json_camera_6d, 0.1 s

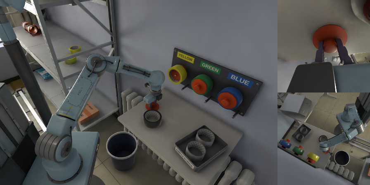R 96 69 1066, -1 77 64, -73 43 -53, 29. Base. Camera 746, 1 -77 -63
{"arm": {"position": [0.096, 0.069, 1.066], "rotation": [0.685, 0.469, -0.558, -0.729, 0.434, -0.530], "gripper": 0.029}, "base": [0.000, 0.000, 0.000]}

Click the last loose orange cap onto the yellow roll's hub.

{"arm": {"position": [0.096, 0.057, 1.057], "rotation": [0.685, 0.468, -0.559, -0.729, 0.441, -0.524], "gripper": 0.000}, "base": [0.000, 0.000, 0.000]}
